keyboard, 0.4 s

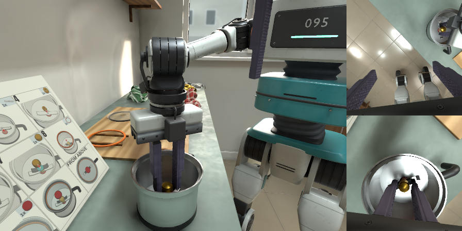R -9 273 334, 0 100 0, 91 0 42, 32. L 185 33 265, 0 100 0, -75 0 66, 128. Base. Camera 334, 0 33 94, 100 -1 0

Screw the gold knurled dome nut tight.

R> r1 q47
